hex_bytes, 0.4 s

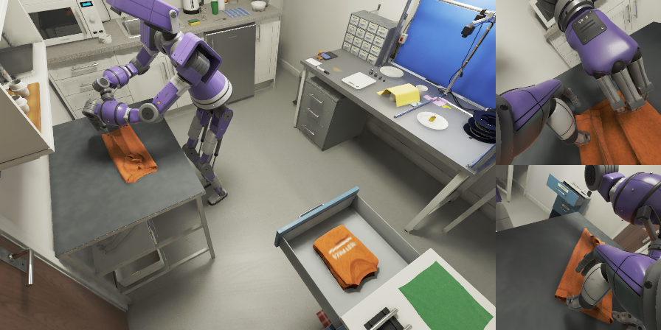R -720 917 1152, 5 100 -7, 58 -9 -81, 54, tips 15 13 124, 21 81 125, 4 81 125, -13 82 122. L -794 917 1072, 4 100 -3, 68 -4 -74, 54, tips 15 -13 124, 21 -81 125, 4 -81 125, -12 -82 122. Base. Camera 973, 0 75 66, 100 0 0

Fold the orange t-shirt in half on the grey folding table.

7F28108177F87FB75D7118008008008008008008008008008008008007FD76082C7EE7DE8C26F6800800800800800800800800800800800800800800800
